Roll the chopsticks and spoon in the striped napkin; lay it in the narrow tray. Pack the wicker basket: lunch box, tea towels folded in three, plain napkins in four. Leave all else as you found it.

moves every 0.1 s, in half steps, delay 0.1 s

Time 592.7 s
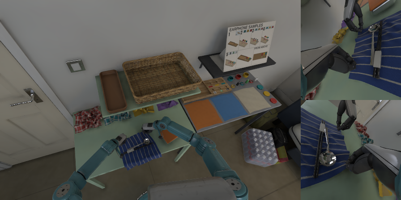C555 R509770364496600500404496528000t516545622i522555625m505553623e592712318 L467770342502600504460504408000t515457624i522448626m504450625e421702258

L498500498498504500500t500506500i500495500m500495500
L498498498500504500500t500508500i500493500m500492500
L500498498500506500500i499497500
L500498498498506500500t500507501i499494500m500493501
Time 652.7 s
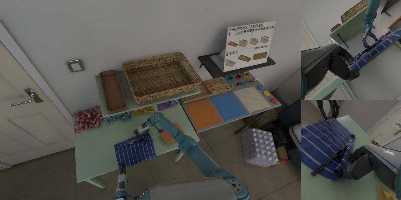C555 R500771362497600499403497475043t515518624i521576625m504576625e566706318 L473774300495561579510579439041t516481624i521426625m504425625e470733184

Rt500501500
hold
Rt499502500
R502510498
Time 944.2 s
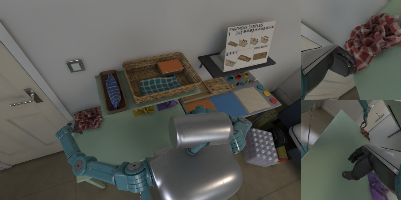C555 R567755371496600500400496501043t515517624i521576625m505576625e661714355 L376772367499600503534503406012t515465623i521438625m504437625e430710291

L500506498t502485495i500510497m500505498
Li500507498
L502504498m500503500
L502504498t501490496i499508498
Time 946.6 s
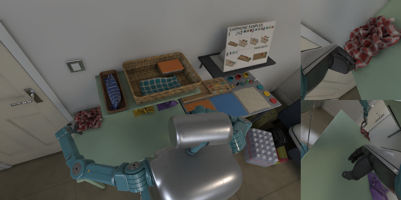C555 R567755371496600500400496501043t515517624i521576625m505576625e661714355 L377769366499600503532503405000t516456623i521442625m505445624e429709288

L512470492500506500500
L518470486502508500500
L526468479502510500500
L537468471502514500500i500514495m500505498
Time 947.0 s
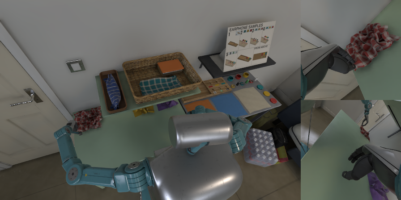C555 R567755371496600500400496501043t515517624i521576625m505576625e661714355 L381763363499600504527504404000t515456623i520442625m504445624e427706281

L549466463500518500500e484456432
L559464453500520498500
L565464446500524498500
L569464442502524498500
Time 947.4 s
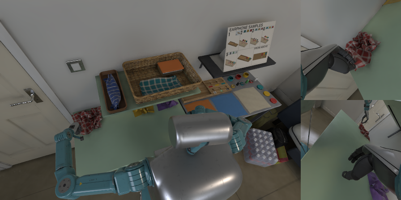C555 R566755371496600500400496501043t515517624i521576625m505576625e661715355 L391756355499600504514504401000t516456623i521442625m504446624e424697267

L571464442502524498500t502484493
L573466442500526498500
L569468444500524498500
L561472447500522498500
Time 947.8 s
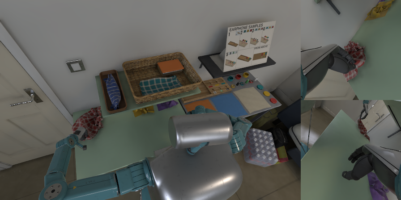C555 R567755371496600500400496501043t515517624i521576625m505576625e661715355 L407748342500600505496505400000t516456623i521442625m504446624e423673256

L555474449500520498500
L543480459500516498500
L531486473500510500500
L518492486500506500500
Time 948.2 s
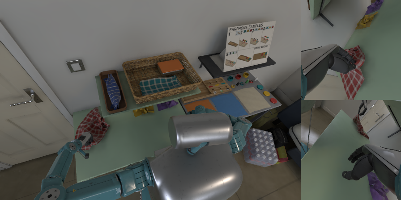C555 R567755371496600500400496501043t515517624i521576625m505576625e661715355 L417743333501600505483505402000t516456623i521442625m504446624e427659250

hold
L500500500500500498500
hold
hold
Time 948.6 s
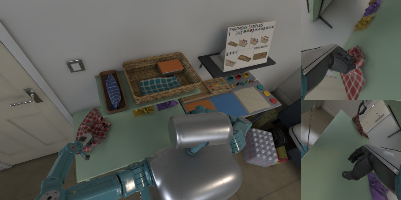C555 R567755371496600500400496501043t515517624i521576625m505576625e661715355 L419743332501600505482506402000t516456623i521442625m504446624e428657248

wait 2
R500496500 L500496500
R500490500e500490498 L500490500e500500492
R500482500e500480496 L500480500e500498488
R500474498e498474494 L498474498e500490488
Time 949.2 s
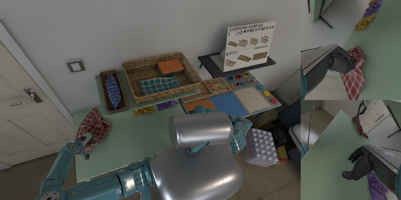C555 R567753372496600501400496501044t515517624i521576625m505576625e661714355 L419741332501600505482506402000t516456623i521442625m504446624e428657248

R500468500e498470494 L500470498e500482490
R500462500e498462494 L500462500e500476490
R500456500e498458494 L500456500e500472490
R500450500502500500500e498456494 L500450500e502468490
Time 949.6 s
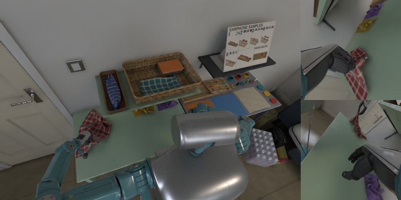C555 R567746371496600500400496501044t515517624i521576625m505576625e661707354 L419733332501600506482506402000t516456623i521442625m504446624e428654245

R500448500e498456496 L500448500e502466490
R500452500e498456496 L500450500e502468490
R500458500e498458494 L500458500502500500500e500470492
R500456500e498458494 L500458500e500468494
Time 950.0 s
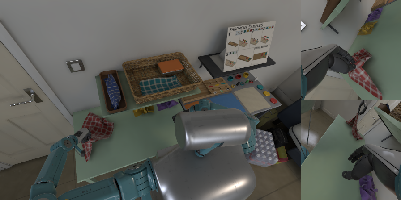C555 R567735371496600501400496501044t515517624i521576625m505576625e661698353 L419723332501600506482506402000t516456623i521442625m504446624e428647243

R500456500e498458494 L500456500e500468494
R500456500e498456494 L500456500e500468496
R500458500e500456494 L500456500e500466496
R500460500e500458494 L500460500e500468496
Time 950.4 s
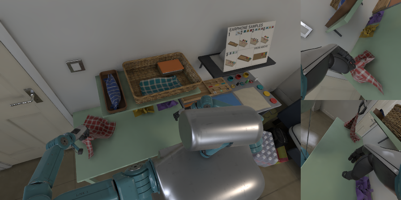C555 R567726371496600501400496501044t515517624i521576625m505576625e660689352 L419713332501600506482506402000t516456623i521442625m504446624e428640242

R500458500e498458494 L500458500e500468496
R500456500e498456494 L500454500e500466496
R500452500e498454496 L500452500e500464496
R500456500e500456496 L500456500e500464498
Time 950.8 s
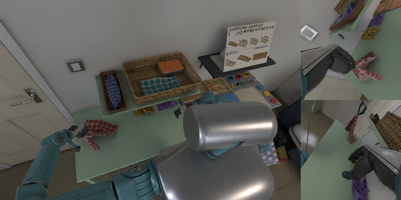C555 R566716371496600501400496501044t515517624i521576625m505576625e660679351 L419704332501600506482506402000t516456623i521442625m504446624e428633241

R500460500e500458496 L500460500e500466498
R500462500e500460496 L500462500e500468498
R500460500e498460496 L500460500e500468498
R500456500e498458496 L500456500e500466498
